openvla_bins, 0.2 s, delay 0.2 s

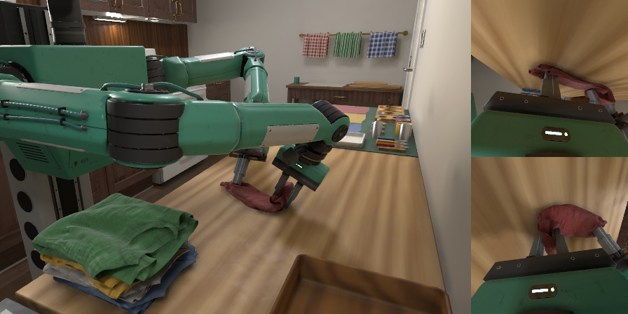R 108 97 757, -36 80 48, -80 -53 29, 22. L 4 63 864, -28 89 -35, 90 13 -41, 0. Base. Camera 352, -1 -95 -32

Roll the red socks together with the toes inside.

127 127 128 127 129 126 37 128 128 128 128 128 128 1 128 128 128
